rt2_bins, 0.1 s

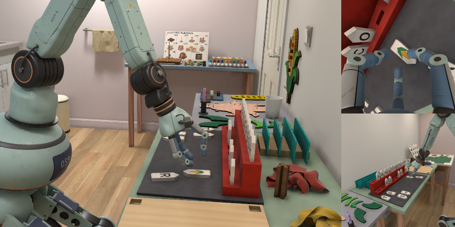R 472 -140 799, 52 3 -86, -85 -6 -52, 39, tips 0 -27 146, 24 14 146, -24 14 146. Base. Camera 527 -1133 1204, -12 95 -27, 99 13 2

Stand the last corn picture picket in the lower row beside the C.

0 128 128 128 128 128 128 185 128 128 128 128 128 128 128 128 128 128 128 128
